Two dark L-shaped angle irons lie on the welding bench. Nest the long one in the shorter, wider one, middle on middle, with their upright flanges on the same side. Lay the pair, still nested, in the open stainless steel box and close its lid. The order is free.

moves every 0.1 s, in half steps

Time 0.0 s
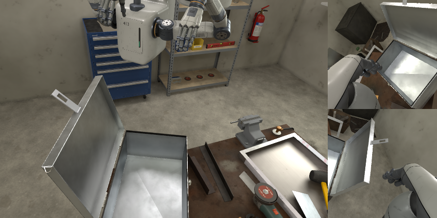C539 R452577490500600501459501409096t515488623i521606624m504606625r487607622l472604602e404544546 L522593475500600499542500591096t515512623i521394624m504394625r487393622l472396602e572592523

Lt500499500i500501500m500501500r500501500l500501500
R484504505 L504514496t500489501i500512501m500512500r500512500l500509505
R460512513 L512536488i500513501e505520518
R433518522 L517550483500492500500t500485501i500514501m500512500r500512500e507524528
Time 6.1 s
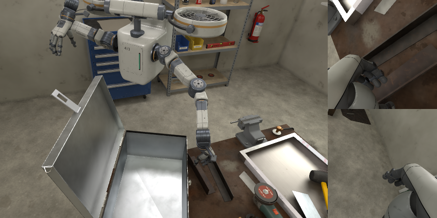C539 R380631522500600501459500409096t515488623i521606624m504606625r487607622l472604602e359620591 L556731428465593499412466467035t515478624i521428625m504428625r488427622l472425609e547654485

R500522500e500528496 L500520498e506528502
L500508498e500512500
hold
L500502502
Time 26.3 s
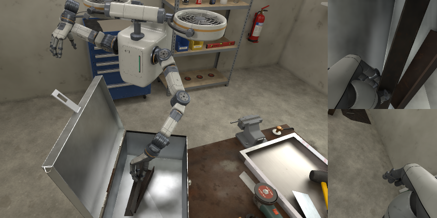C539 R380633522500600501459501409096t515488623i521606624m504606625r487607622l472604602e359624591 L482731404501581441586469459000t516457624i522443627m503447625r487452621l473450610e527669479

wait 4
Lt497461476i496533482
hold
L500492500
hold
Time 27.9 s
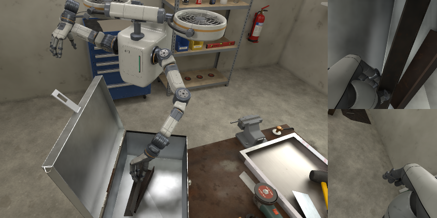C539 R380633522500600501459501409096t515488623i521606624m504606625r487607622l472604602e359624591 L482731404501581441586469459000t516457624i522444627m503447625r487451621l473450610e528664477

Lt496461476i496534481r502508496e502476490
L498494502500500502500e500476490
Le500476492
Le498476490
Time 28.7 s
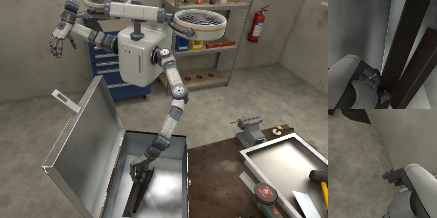C539 R380633522500600501459501409096t515488623i521606624m504606625r487607622l472604602e359624591 L482734403498581441584469455000t516457624i522444627m503447625r487451622l473450610e526658474

L500532498500512502500e462532497
L502534500500508502500e462530499
L500534502e464528499
L500532502e464526501
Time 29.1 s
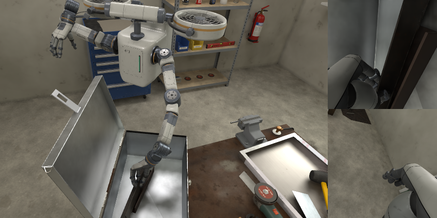C539 R380633522500600501459501409096t515488623i521606624m504606625r487607622l472604602e359624591 L482742403494581441581470450000t516457624i522444627m503447625r487451622l473450610e517665474

L500526502r503510495e460524501
L502522502e462520503
L500518506e466518503
L500514506m501509495r501507496e476516501
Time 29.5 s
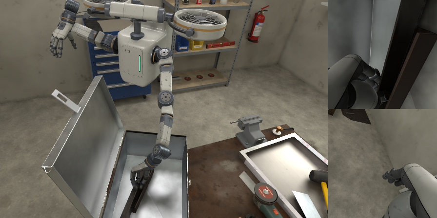C539 R380633522500600500459500409096t515488623i521606624m504606625r487607622l472604602e359623591 L482745403494580441582470451000t516459625i521444627m503449624r489453621l473450610e509669475

Lt497459475r500505497e488510500
L500510504500500498500e498508498
Lm502506497e500504498
Le500504498
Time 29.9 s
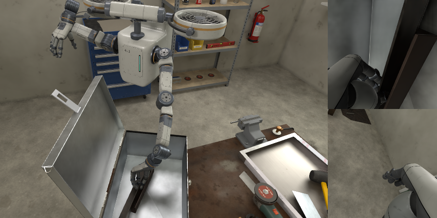C539 R380633522500600500459500409096t515488623i521606624m504606625r487607622l472604602e359623591 L482746403494580441582470451000t515459625i521445626m504449624r488455620l473450610e508669476

Le500504498
Le500504498
L498506506m500505497
Le492504502
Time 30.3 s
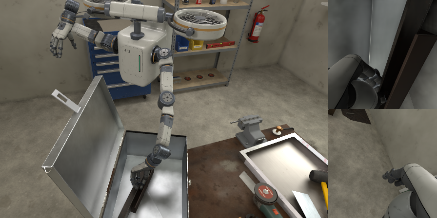C539 R380633522500600501459500409096t515488623i521606624m504606625r487607622l472604602e359623591 L482746403494580441582470451000t515460625i521445626m505449624r488454620l473450610e510670476

L500510504t496477490i498517493m500503499r501502499e478502501
Lt501500500i500499500m500501500r500501500
L496506502t500502500i501498500m500498500r500498500l500498500
L498502500t501503500i501495500m500496500r499495500l500495500
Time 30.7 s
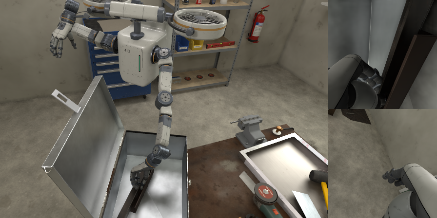C539 R380633522500600500459500409096t515488623i521606624m504606625r487607622l472604602e359623591 L482746403494580441582470451002t516463626i521444626m505448624r488454620l473450610e507669476

L502492498t500507499i501490500m500489500r499487501l500485501e524498497
L502478496t499507498i501491499m500492501r500490500l500488500e552492498
L504466498t499507498i501496499m499494501r500490501l499492500
L504458500i500501499r500494501l500497499
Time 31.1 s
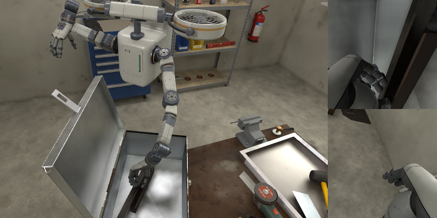C539 R380633522500600501459501409096t515488623i521606624m504606625r487607622l472604602e359623591 L482741403494581441582470451016t515469623i521436625m505439625r487442621l472437610e515668475

L502460500t500502500
L500470500t500499501i500502500
L500484502t500498501
hold
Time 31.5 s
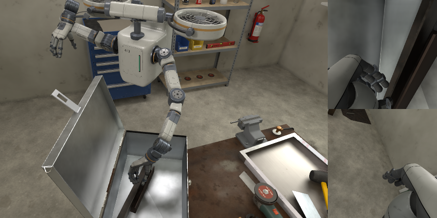C539 R380633522500600501459501409096t515488623i521606624m504606625r487607622l472604602e359623591 L482736403494581441582470451015t515469624i521438625m504439625r487439622l473436609e522664475

L500498500t500498500
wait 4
L500502500
hold
hold
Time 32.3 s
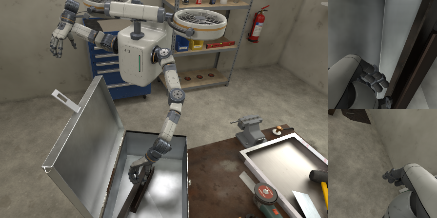C539 R380633522500600501459500409096t515488623i521606624m504606625r487607622l472604602e359623591 L482736403494581441582470451014t515468624i521439625m504439625r487439622l473436609e522664475

hold
L500500500500498498500t500513500i500487500m500487500r501487500l500489500
L502500500500494498500t500517500i500483500m500484500r501486500l499484500
L506500498500488500500m500485500l500487500
L508500500500486500500r500492500l500492500
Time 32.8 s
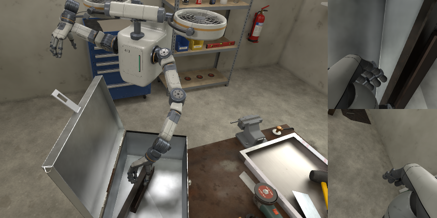C539 R380633522500600501459500409096t515488623i521606624m504606625r487607622l472604602e359623591 L482736403497581441584470455043t515482624i521424625m504425625r488426622l472422609e523664475

L508500500500484500500
L508500500500484500500
L508500500500486500500
L504500500500488500500r500499500
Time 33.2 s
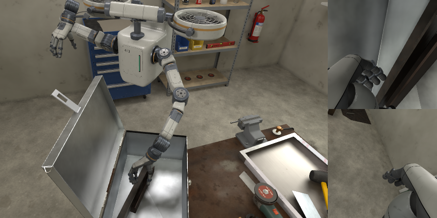C539 R380633522500600501459500409096t515488623i521606624m504606625r487607622l472604602e359623591 L484736403504581441588470464048t515485624i521422625m504422625r488422622l472419610e527663476

L502500502500492500500
L502502500500496500500
L502520500500498500500
L500538500
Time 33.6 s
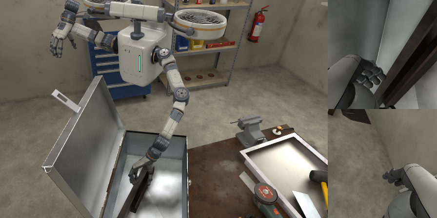C539 R380633522500600501459500409096t515488623i521606624m504606625r487607622l472604602e359623591 L485737403506581441590470468048t515485624i521422625m504422625r488421622l472419610e527664477

L500542502
L500534500
L500520500
hold
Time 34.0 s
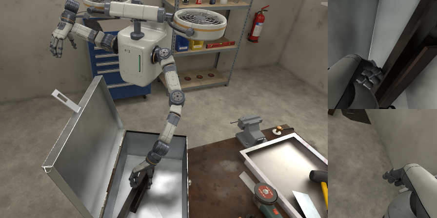C539 R380633522500600501459500409096t515488623i521606624m504606625r487607622l472604602e359623591 L485744403506581441590470468048t515485624i521422625m504422625r488421622l472419610e523668477

hold
hold
Lt502487501i500510501m500511501r500512500l500514500
Lt502478500i501509502m499511501l500515500
Lt502477499i501509501m499512500r500512500l500514500
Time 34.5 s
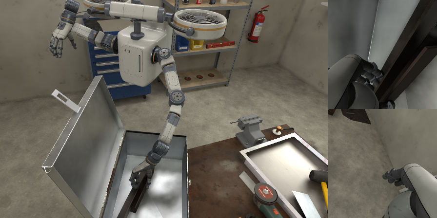C539 R380633522500600501459500409096t515488623i521606624m504606625r487607622l472604602e359623591 L485744403507580441590469468029t516474625i522429627m504431626r488431622l472432610e523668477

Lt502476497i500512499m500513498r500508500
Lt503472494i500514498m501514497
Lt503468490i500514497m501514496
Lt503465486i500514496m501514495
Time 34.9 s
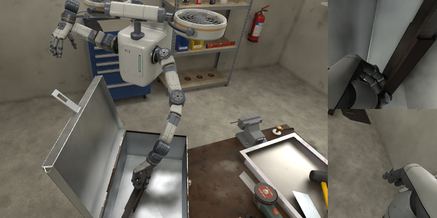C539 R380633522500600501459500409096t515488623i521606624m504606625r487607622l472604602e359623591 L486744403507580441590469469004t517459625i522439626m504442625r488437622l472435610e523668477

Lt503468486i499514496m501514494
Lt502471487i498514496m501514493
Lt501474488m501515492
Lt499476489m501516491
Lt498478490m500516490
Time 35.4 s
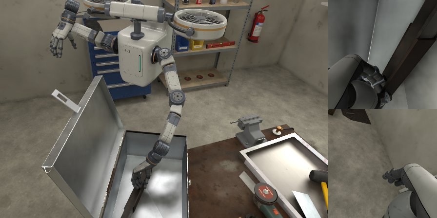C539 R380633522500600501459500409096t515488623i521606624m504606625r487607622l472604602e359623591 L485744403506580441590470468003t516462625i522442626m509444624r488438622l472435610e523668477

Lt501483493i499509497m498514492
Lt500492498i500501500m495505498
L498498500t501499500i500496501m498498501r500499500l500499500
Lt501501500i500494501m501494502r500496500l500496500
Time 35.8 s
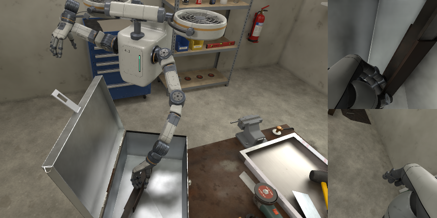C539 R380633522500600501459500409096t515488623i521606624m504606625r487607622l472604602e359623591 L485744403506581441590470468006t516464626i522441626m505445624r488437622l472435610e523668477

L498492500t501502499i500493500m501492501r500494500l500494500
L502476502t499517498i500485499m500484501r500486500l500485500
L506452504t498518497i500489499m499487500r500489500l500490499
L510426508t498515498i499493499r500496500l501496499
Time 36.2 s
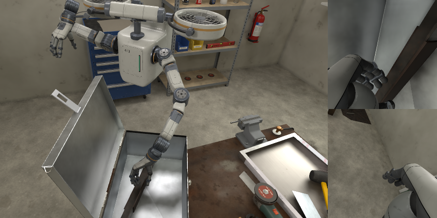C539 R380633522500600501459501409096t515488623i521606624m504606625r487607622l472604602e359623591 L485737404506581441590470468035t515479624i522428625m506429625r488424622l472422609e528664477

L512406514t499504500m498497500
L511396516500504498500t500498501l500502500
L509396516500510496500
L510396514500512494500l500501500
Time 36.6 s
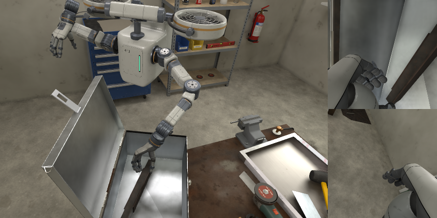C539 R380633522500600501459501409096t515488623i521606624m504606625r487607622l472604602e359623591 L488715408505580441588468464037t515479624i521428625m504428625r488427622l472425609e539653479

L509394516500514492500
L507396522500514492500
L503398528498514494500
L495404536498514494500
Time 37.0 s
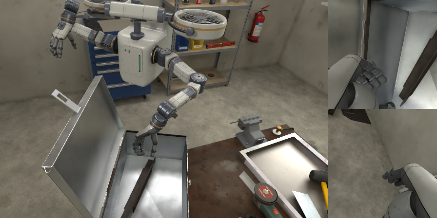C539 R380633522500600501459501409096t515488623i521606624m504606625r487607622l472604602e359623591 L489692413503579439582463456036t515479624i521428625m504428625r488427622l472425609e545644481

L486408544498514492500
L478412555496512492500
L472422563494510492500
L464430571494510492500
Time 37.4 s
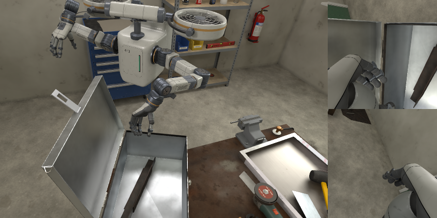C539 R380633522500600501459501409096t515488623i521606624m504606625r487607622l472604602e359623591 L484674426502577436575456451036t515479624i521428625m504428625r488427622l472425609e548638483

L457440575494508490500
L453446578492508490500
L453446582490508490500e484470491
L453450582490506490500e476466487
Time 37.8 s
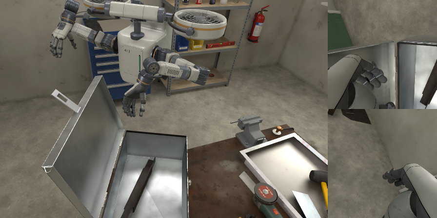C539 R380633522500600501459501409096t515488623i521606624m504606625r487607622l472604602e359623591 L475662443504572431569448450036t515479624i521428625m504428625r488427622l472425609e547633482

L451450580490504488500e463460481
L451450580488502488500
L451448580486502488500
L451450580486500486500
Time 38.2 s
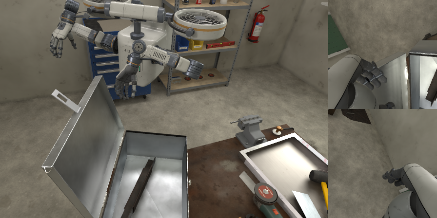C539 R380633522500600501459501409096t515488623i521606624m504606625r487607622l472604602e359623591 L465650460509564424562437454036t515479624i521428625m504428625r488427622l472425609e537624478

L449450582487498484500
L445450582485498483500
L437454574485498483500e397410518
L422466551483496481500e391406538
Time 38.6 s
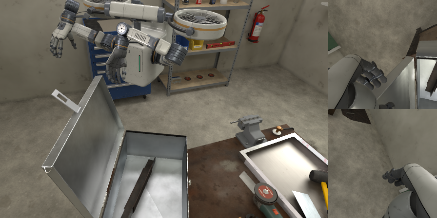C539 R380633522500600501459501409096t515488623i521606624m504606625r487607622l472604602e359623591 L453640476519552417554424464036t515479624i521428625m504428625r488427622l472425609e516607478

L409482523483494481500e382426544
L404506487483494479500e385466532
L410524455483494479500
L420536435481494479500
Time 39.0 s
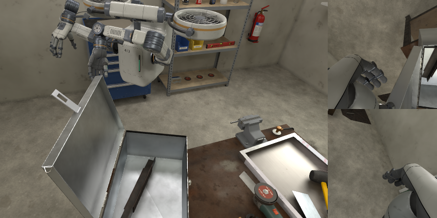C539 R380633522500600501459500409096t515488623i521606624m504606625r487607622l472604602e359623591 L434641472531537412543412479036t515479624i521428625m504428625r488427622l472425609e491598486

L428542427481494479500
L432544428481494477500e408556507
L436542432483494479500e412576503
L452534448489496484500e434570504
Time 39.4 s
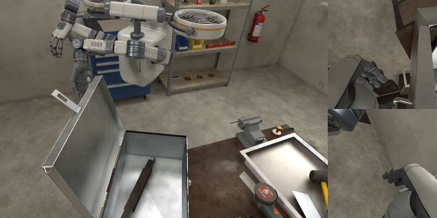C539 R380633522500600501459500409096t515488623i521606624m504606625r487607622l472604602e359623591 L420648457540519411530405493036t515479624i521427625m504428625r488427622l472425609e471609488

L473522467492498490500e460546505
L487512482e480526501
L496504494498500498500e494510500
hold
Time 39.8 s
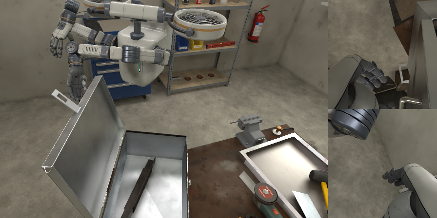C539 R380633522500600501459500409096t515488623i521606624m504606625r487607622l472604602e359623591 L417650454542514410526404497036t515479624i521427625m504428625r488427622l472425609e465616489

hold
hold
hold
L516498487t500495500i500504500m500504500r500506500l500505500
L533494475
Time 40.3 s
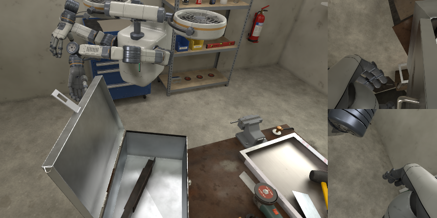C539 R380633522500600500459500409096t515488623i521606624m504606625r487607622l472604602e359623591 L419650452542515410526404497032t515477624i521429625m504430625r488430622l472427609e467615488

L541494469t500495500m500504500r500506500l500505500
L539496473t500496500i500504500m500504500r500506500l500505500
L533496477t500496500m500504500r500506500l500505500
L527496483t500496500i500504500m500504500r500506500l500505500
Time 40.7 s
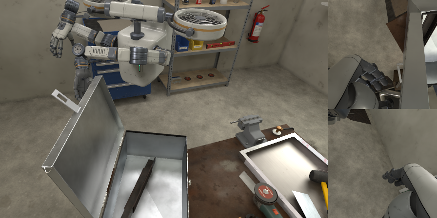C539 R380633522500600501459500409096t515488623i521606624m504606625r487607622l472604602e359623591 L427649447542515410526404496022t515472624i521434625m504435625r488437622l472434609e475614483

L516498489t500496500i500504500m500504500r500506500l500505500
L504500496t500496500i500504500m500504500r500506500l500505500
Lt499496500i500504500m500504500r500506499l500505500
Lt499495500i500504500m500504500r500506499l500505500
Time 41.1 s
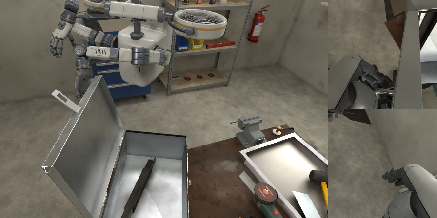C539 R380633522500600501459500409096t515488623i521606624m504606625r487607622l472604602e359623591 L428649446542515410526404496013t515467624i521438625m504439625r488444622l472440609e477614482

Lt500495500i500504500m500504500r500506500l500505500
Lt500495500i500504500m500505500r500504500l500505500
Lt500495500i500504500m500499500l500505500
Lt500500499i500504500m500499500r500499500
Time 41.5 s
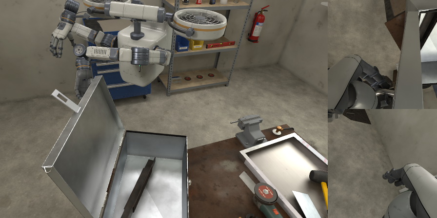C539 R380633522500600501459501409096t515488623i521606624m504606625r487607622l472604602e359623591 L428649446542515410526404496006t515463625i521443625m504441626r487448622l472446609e476614482

Lt500500499i500504500
Li500505500
Li500505500
Lt502486495i500506497m500505498r500503499l501499500
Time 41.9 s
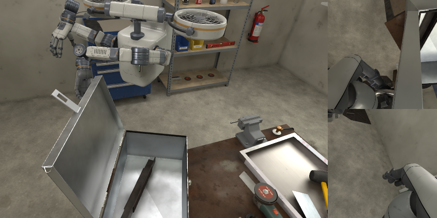C539 R380633522500600501459500409096t515488623i521606624m504606625r487607622l472604602e359623591 L428649446542515410526404496004t514463624i521449625m504440626r487447622l472447609e476614482

L504498500500500502500t503479492i499508495m500506497
L524488499500500510500r501503498
L550476498501496516500t504479491i499508496m501507497r501505498
L582468493503492524500t505477489i500510495m501510495r502508497e597472479
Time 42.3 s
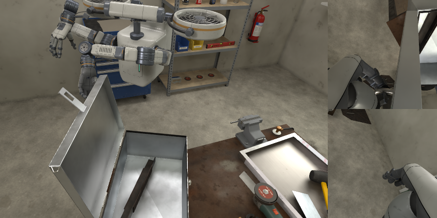C539 R380633522500600501459501409096t515488623i521606624m504606625r487607622l472604602e359623591 L434646446541519411534406495000t513458622i520450623m504441625r487447622l473446609e483612480

L600466491503492530500t506474487i500513494m501511495e625466484
L612472492503492532500t507471484i499515493m500511495r501507497e640480489
L612482492505490534500t508468481i498516492m500511495r501507497
L612494492505490534500t508467480m501512495
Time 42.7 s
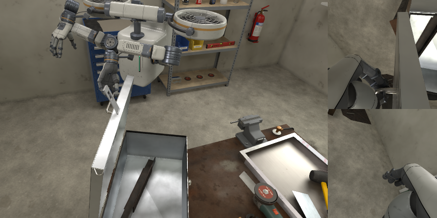C539 R380633522500600501459501409096t515488623i521606624m504606625r487607622l472604602e359623591 L457641444538533414556418493000t513456622i521452623m503442624r487449621l473446609e511608477

L610502492505490532500t508466479i497516491l500501500
L606512492505492530500
L606522492505490532500m500512495
L604532492507490532500t508465479i499517491
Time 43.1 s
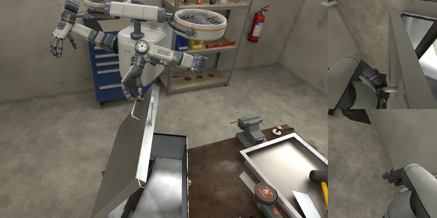C539 R380633522500600501459501409096t515488623i521606624m504606625r487607622l472604602e359623591 L480645442531545417575434492000t514457622i520452623m505443625r487450621l473447609e541619482

L600540489507492530500
L594548491507492530500t508464478i499518490m500512494l500501500
L588556491507492532500
L582562491509492532500
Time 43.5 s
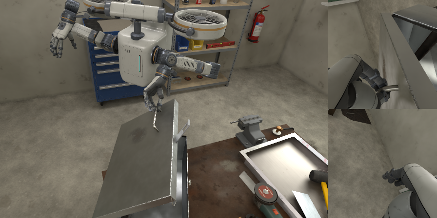C539 R380633522500600501459501409096t515488623i521606624m504606625r487607622l472604602e359623591 L500657441521556420588454491000t515457622i521451624m504444624r487451620l473448609e564635500

L578568491509494530500r501503499
L568574492509494530500
L558570494507494530500r501502500e519532575
L548564494507494526500r501501500e510526554
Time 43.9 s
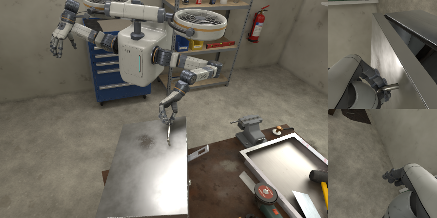C539 R380633522500600501459501409096t515488623i521606624m504606625r487607622l472604602e359623591 L514675440509565425597476491000t516457622i521450624m504443624r488453619l473448609e573645521

L536552495507496520500t505463477
L526542497505498516500m501513494r500498502
L518532497504498512500r499497502
L512520498502496508500
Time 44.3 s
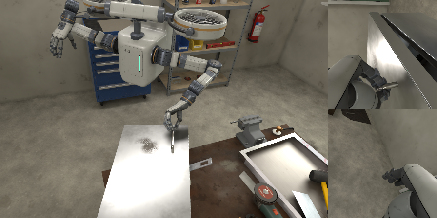C539 R380633522500600501459501409096t515488623i521606624m504606625r487607622l472604602e359623591 L518684439502568427599487491000t516454622i521448624m505442625r488454619l473448609e573648527

L508512498502498506500i498522489m500515493
L504508498502498504500i498523488
L502504500502498502500
L502504500502500502500t505466478i497524487r500496503
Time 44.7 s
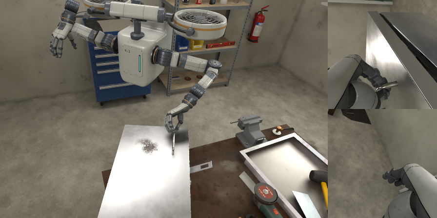C539 R380633522500600501459501409096t515488623i521606624m504606625r487607622l472604602e359623591 L519687439501569427599491492000t516454622i522448625m507443625r488454619l473448609e574648528

L502504500502500502500m498515492
L502504500502500502500l500501500
L502504500502500502500
L502502500502500502500i497525487r499495503
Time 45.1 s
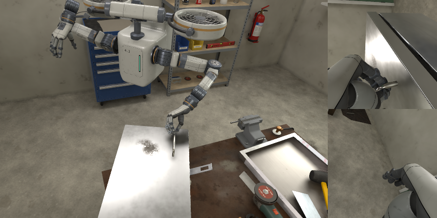C539 R380633522500600501459501409096t515488623i521606624m504606625r487607622l472604602e359623591 L520689439499569428599493491000t517454622i522448625m504442626r489455619l473449609e574649529

L502502500502498504500
L502504500
L502504500502500502500i497525486
L502504500502500502500
